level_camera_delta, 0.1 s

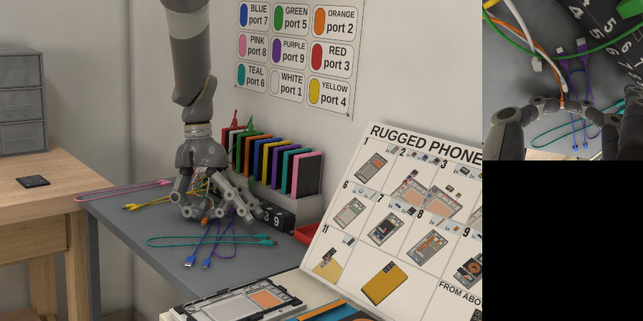R -57 459 1091, 12 98 -18, 92 -18 -34, 5, tips 0 -16 158, 30 113 166, 0 12 159, -30 113 166. Base. Camera 473, 1 29 96, 100 -4 0

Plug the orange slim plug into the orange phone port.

R500500500500500500495t500511493i500492505m500484490r500492505 B500500500
